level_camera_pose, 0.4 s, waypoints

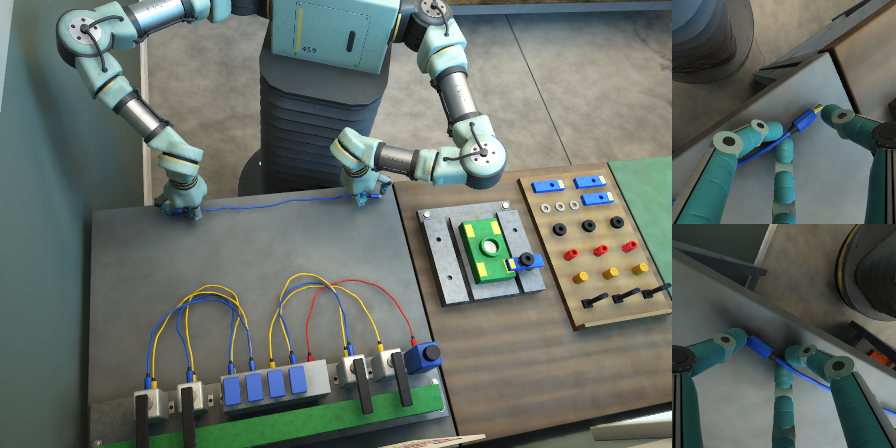R -218 1117 546, -6 100 -1, 99 6 15, 29, tips 0 -47 146, 8 5 147, -9 5 147. L 228 1115 621, 31 95 5, 94 -31 15, 29, tips 0 47 146, 9 -5 147, -9 -5 147. Base. Camera 1134, 12 90 43, 99 -13 0
R446779387494600499599506515029t500500500i500500500m500500500 L557779405531595505594469515029t500500500i500500500m500500500 B500500500

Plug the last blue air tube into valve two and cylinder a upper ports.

R446779386469595495594532515028t500501501i500501500
